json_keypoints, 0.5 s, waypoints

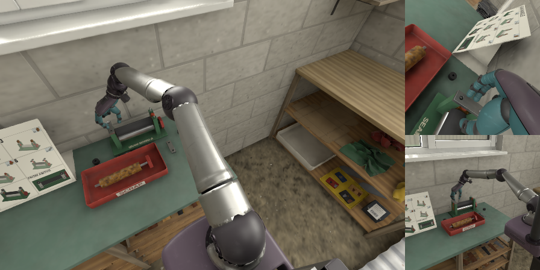R 710 192 170, 0 -1 -100, -3 100 -1, 37, tips 15 20 124, 24 73 125, 6 73 125, -10 41 61, -22 40 55. Base. Camera 11 119 803, 55 -30 -78, -47 -88 0
{"arm": {"points": [709.7, 193.1, 289.9, 710.6, 163.6, 170.1, 709.0, 220.9, 169.7], "thumb": [14.9, 20.5, 124.5], "index": [23.6, 72.7, 125.1], "middle": [6.2, 72.7, 125.0], "ring": [-10.3, 40.8, 61.3], "little": [-21.7, 40.0, 55.3]}, "base": [0.0, 0.0, 0.000]}

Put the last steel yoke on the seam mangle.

{"arm": {"points": [605.1, 15.3, 220.8, 605.2, -11.9, 100.4, 606.4, 45.7, 101.2], "thumb": [15.1, 20.2, 124.6], "index": [23.6, 72.9, 125.1], "middle": [6.2, 73.6, 124.9], "ring": [-10.3, 40.3, 65.6], "little": [-20.9, 38.7, 59.2]}}
